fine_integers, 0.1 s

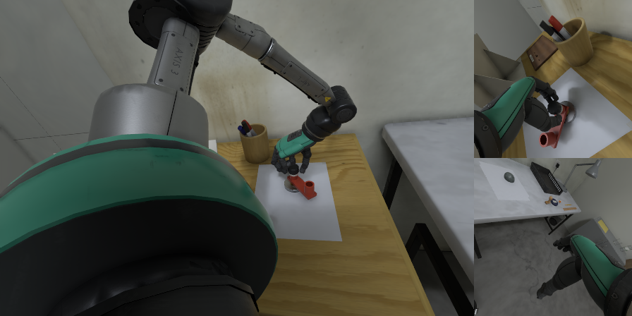R 409 -330 265, 0 0 -100, 100 0 0, 96, tips 15 -12 123, 21 106 124, 4 106 125, -13 107 122, -28 104 102. L 384 489 48, 0 0 -100, 74 -67 0, 30, tips 13 -20 124, 24 -65 125, 5 -66 125, -10 -43 56, -22 -41 51. Base. Head 67 32. Camera 130 83 462, 20 78 -59, 90 -39 -20
40948,-33035,26501,-22204,-22216,12,9600,1493,-1201,12307,2112,10563,12425,394,10632,12533,-1256,10667,12163,-2816,10435,10224,38439,48939,4773,-28647,-12784,-21,3029,1279,-1995,12416,2353,-6458,12521,549,-6590,12475,-984,-4278,5593,-2171,-4120,5091,0,0,0,11749,5595

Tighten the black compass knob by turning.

40928,-33072,26495,-22206,-22218,4,9600,1492,-1200,12307,2112,10562,12425,393,10631,12533,-1256,10666,12164,-2816,10434,10224,38420,48845,7240,-28655,-12798,-47,5180,1479,-1195,12416,2353,-7958,12521,649,-7990,12475,-984,-4078,6193,-2165,-3937,5578,1,-1,-4,11745,5595
